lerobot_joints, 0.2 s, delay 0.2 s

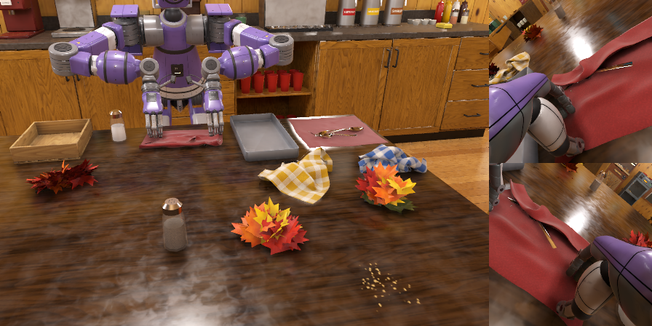R joints 112 43 -98 130 34 -84 93, 469 -85 765, 1 0 -100, 100 0 1, 42, tips 14 18 124, 21 76 125, 4 75 125, -13 76 121. L joints 113 46 -98 127 35 -80 89, 489 102 765, 1 0 -100, -100 0 -1, 42, tips 15 -18 124, 21 -75 126, 4 -75 125, -13 -76 122. Torso joints 293. Base. Camera 1770 -12 1258, -88 16 -44, 18 98 0
{"right_j1.pos": 112.3, "right_j2.pos": 43.0, "right_j3.pos": -98.3, "right_j4.pos": 130.0, "right_j5.pos": 34.5, "right_j6.pos": -83.8, "right_j7.pos": 93.2, "right_grip.pos": 44, "right_thumb_x.pos": 14.5, "right_thumb_y.pos": 18.4, "right_thumb_z.pos": 124.1, "right_index_x.pos": 20.8, "right_index_y.pos": 75.6, "right_index_z.pos": 125.4, "right_middle_x.pos": 3.9, "right_middle_y.pos": 75.3, "right_middle_z.pos": 125.3, "right_ring_x.pos": -12.8, "right_ring_y.pos": 76.0, "right_ring_z.pos": 121.3, "left_j1.pos": 112.9, "left_j2.pos": 45.7, "left_j3.pos": -97.9, "left_j4.pos": 127.1, "left_j5.pos": 35.4, "left_j6.pos": -79.8, "left_j7.pos": 89.3, "left_grip.pos": 43, "left_thumb_x.pos": 14.6, "left_thumb_y.pos": -18.4, "left_thumb_z.pos": 124.4, "left_index_x.pos": 20.9, "left_index_y.pos": -75.0, "left_index_z.pos": 125.6, "left_middle_x.pos": 3.9, "left_middle_y.pos": -75.1, "left_middle_z.pos": 125.2, "left_ring_x.pos": -12.6, "left_ring_y.pos": -75.9, "left_ring_z.pos": 121.7, "t1.pos": 293.1, "forward.pos": 0.0, "left.pos": 0.0, "turn_left.pos": 0.0}

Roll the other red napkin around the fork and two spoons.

{"right_j1.pos": 112.0, "right_j2.pos": 42.9, "right_j3.pos": -98.4, "right_j4.pos": 129.8, "right_j5.pos": 34.2, "right_j6.pos": -83.6, "right_j7.pos": 93.2, "right_grip.pos": 42, "right_thumb_x.pos": 15.6, "right_thumb_y.pos": 20.8, "right_thumb_z.pos": 124.5, "right_index_x.pos": 20.8, "right_index_y.pos": 73.6, "right_index_z.pos": 125.5, "right_middle_x.pos": 4.0, "right_middle_y.pos": 75.1, "right_middle_z.pos": 125.3, "right_ring_x.pos": -12.8, "right_ring_y.pos": 71.0, "right_ring_z.pos": 121.3, "left_j1.pos": 112.4, "left_j2.pos": 45.6, "left_j3.pos": -98.1, "left_j4.pos": 126.8, "left_j5.pos": 34.7, "left_j6.pos": -79.5, "left_j7.pos": 89.5, "left_grip.pos": 41, "left_thumb_x.pos": 15.7, "left_thumb_y.pos": -20.4, "left_thumb_z.pos": 124.2, "left_index_x.pos": 20.9, "left_index_y.pos": -73.1, "left_index_z.pos": 125.5, "left_middle_x.pos": 4.0, "left_middle_y.pos": -74.5, "left_middle_z.pos": 125.2, "left_ring_x.pos": -12.6, "left_ring_y.pos": -70.9, "left_ring_z.pos": 121.7, "t1.pos": 292.9, "forward.pos": 0.1, "left.pos": 0.1, "turn_left.pos": 0.0}
